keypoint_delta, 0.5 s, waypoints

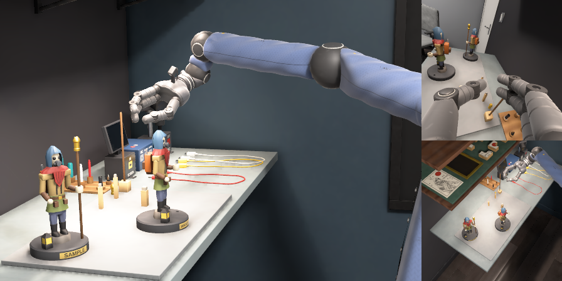R -198 314 1907, -59 37 -72, -81 -26 53, 20, tips 0 -22 176, 15 21 178, -15 20 178. Base. Camera 548, 0 20 98, 100 2 0

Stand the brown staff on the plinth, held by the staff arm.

R483535542473439494475461514t500500500i500500500m500500500 B500500500
